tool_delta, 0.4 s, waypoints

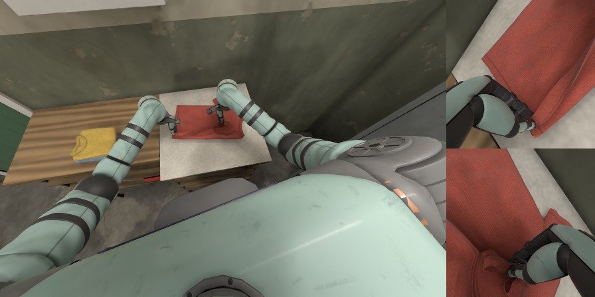R 0 590 419, 11 94 -33, -29 35 89, 0, tips 12 34 105, 18 42 105, 3 41 105. L -223 604 364, 0 94 -35, 0 -35 -94, 0, tips 13 -32 105, 18 -42 105, 4 -40 104. Base. Head -20 63. Camera 634, 1 91 42, 100 -1 0

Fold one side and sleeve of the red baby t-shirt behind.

R499509509502499496500t507540473i496474484m502487492 L500496503498500500501t506458472i497527483m501511493
